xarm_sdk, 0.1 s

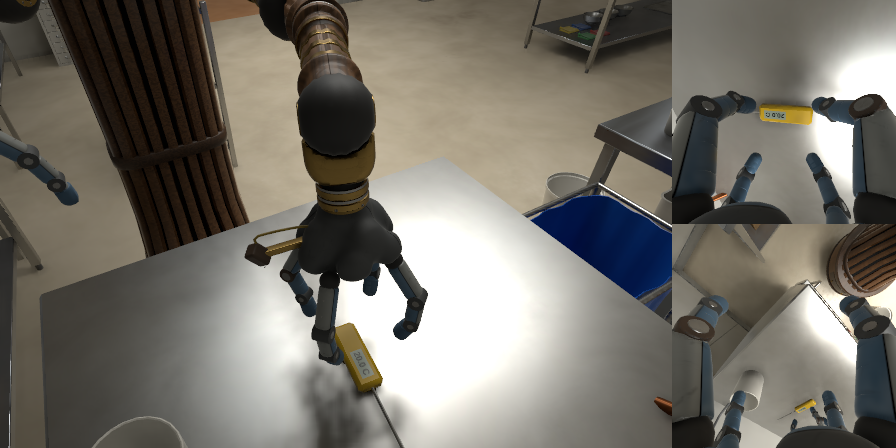R 750 -316 1274, 0 0 -100, 0 100 0, 195, tips 0 -110 179, 109 0 179, 0 109 179, -109 0 179. L 979 76 1109, 17 -1 -99, -76 -63 -12, 111, tips 0 66 179, 65 0 179, 0 -65 179, -65 0 179. Camera 1296 -114 1602, -67 35 -66, 48 88 -2
right.set_servo_cartesian([749.9, -315.5, 1274.1, -180.0, -0.1, 180.0])
right.set_gripper_position(850)
right.move_thumb(0.0, -109.6, 178.9)
right.move_index(109.4, 0.0, 179.0)
right.move_middle(0.0, 109.4, 179.0)
right.move_ring(-109.4, 0.0, 179.0)
left.set_servo_cartesian([979.4, 75.6, 1109.3, -172.9, -6.7, -51.1])
left.set_gripper_position(483)
left.move_thumb(0.0, 65.6, 179.0)
left.move_index(65.5, 0.1, 179.0)
left.move_middle(0.0, -65.1, 179.1)
left.move_ring(-65.2, 0.0, 179.0)

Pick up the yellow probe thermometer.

right.set_servo_cartesian([750.1, -316.1, 1274.0, -180.0, -0.1, 179.9])
left.set_servo_cartesian([978.7, 75.1, 1093.2, -173.2, -7.0, -51.6])
left.set_gripper_position(444)
left.move_thumb(0.0, 60.6, 179.0)
left.move_index(60.5, 0.0, 179.0)
left.move_middle(0.0, -60.1, 179.1)
left.move_ring(-60.2, 0.0, 179.0)
